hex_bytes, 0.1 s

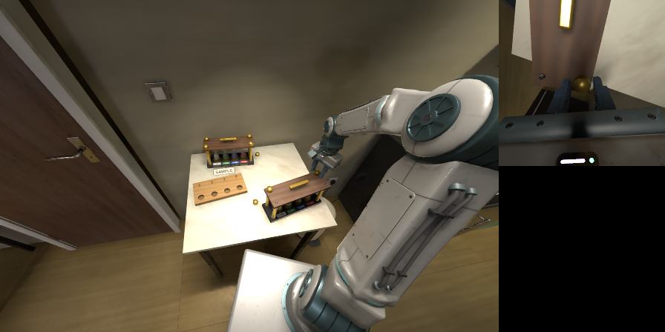R 288 537 454, 0 100 0, -59 0 81, 33. Base. Head 13 48. Camera 693, 0 74 67, 100 0 0

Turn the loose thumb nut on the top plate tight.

800800800802801AB5D55800800800800800
